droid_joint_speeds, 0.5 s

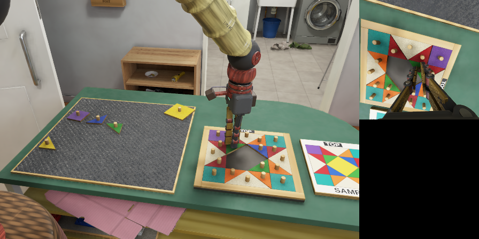R joints 36 42 27 65 0 46 35, 605 -408 891, 0 0 -100, 95 32 0, 10. Torso joints 287. Camera -115 -405 1430, 82 19 -55, 22 -98 -1

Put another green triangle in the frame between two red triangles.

[0.00, 0.00, 0.00, 0.00, 0.00, 0.00, 0.00, 0.80, 0.000]
